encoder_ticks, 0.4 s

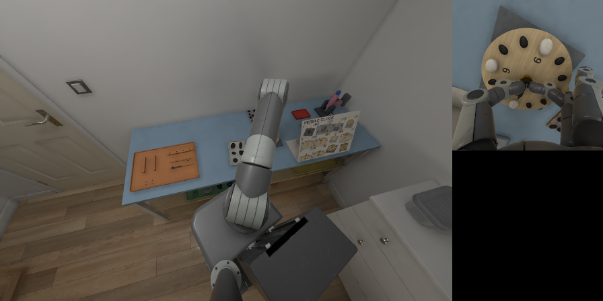R joints 50 65 -10 71 -1 52 -79, 436 -553 66, 0 0 -100, 100 3 0, 6, tips 0 -17 158, 30 103 173, 0 12 160, -30 95 176. Torso joints 883. Base. Head -34 57. Camera -2 118 940, 46 -31 -83, -56 -83 0
2615,2792,1935,2855,2034,2640,1155,6,0,-17,158,30,103,173,0,12,160,-30,95,176,883,0,0,2048,1662,2692

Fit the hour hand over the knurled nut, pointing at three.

2615,2807,1937,2845,2036,2637,1157,0,0,-7,152,30,108,169,0,-4,152,-30,95,176,882,0,0,2048,1663,2692
